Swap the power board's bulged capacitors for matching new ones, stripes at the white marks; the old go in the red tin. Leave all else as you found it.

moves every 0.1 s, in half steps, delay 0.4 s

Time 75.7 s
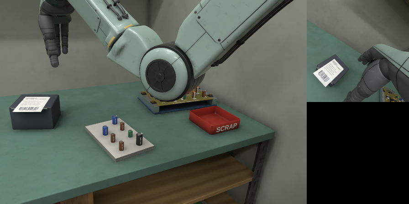C522 R433541428500600500462500593115t519487648i527625649m505626650r484626645e511531366

hold
Rm500498500
Ri497500500m500477498r500488501
Ri495500500m501448482r500451492
Ri493500499m502436455r502430465
Rm502455450r503442438
Rm502481466r503474446
Rm501496487
Rm500499493r500500492
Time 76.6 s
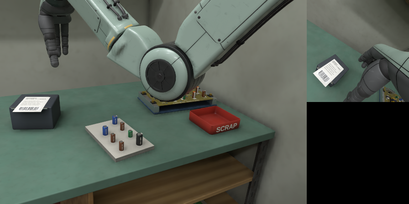C522 R433541428500600500462500593098t519487648i523624649m506584639r483590642e511531366

Rm500500494
hold
Re503496499
R500502500e506490496
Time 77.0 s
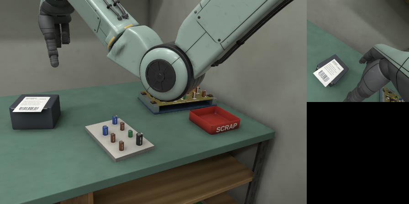C522 R433541428500600500462500593081t520487647i520621650m508553595r486548581e511531366

Re509486495
Re511482494
Re514478493
Re514474493
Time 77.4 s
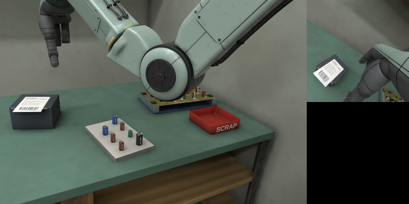C522 R433541428500600500462500593081t520487647i520621650m508553590r486548580e512530365

Re515472491
Re515472491
Re514472493
Re514472493
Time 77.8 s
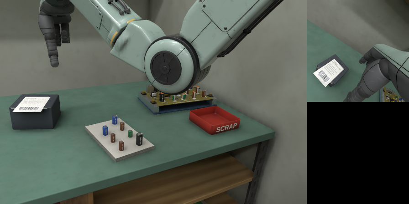C522 R433542428500600500462500593081t520487647i520621650m508553590r486548580e514525364

Re511470494
Re511474494
Re509478495
R500498500e506482496
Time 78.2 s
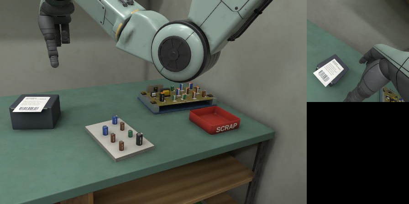C522 R433542428500600500462500593081t520487647i520621650m508553590r486548580e517518362

R500496500e505486498
hold
hold
hold
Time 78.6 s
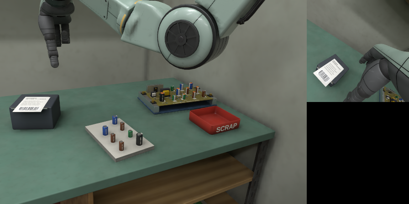C522 R433542428500600500462500593081t520487647i520621650m508553590r486548580e519513361

hold
R514502508500496500500t500502501i500498500
R531506519502494501500t500506501i500495500
R552510532502490501500t500509501i500493500
